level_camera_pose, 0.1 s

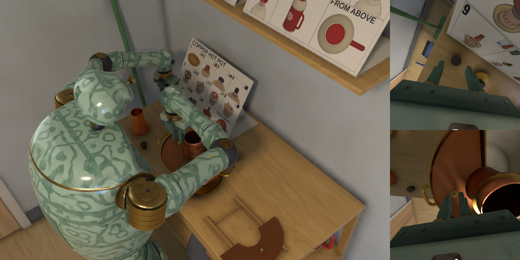R -143 1126 1056, 0 100 0, 82 0 -57, 19. L -214 1245 1448, 0 100 0, 83 0 -57, 50. Base. Camera 1309, -5 72 70, 100 7 0
R464782514500600500582500443019 L446811612500600500583500443050 B500500500

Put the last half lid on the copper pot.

R465771513500600500582500442019
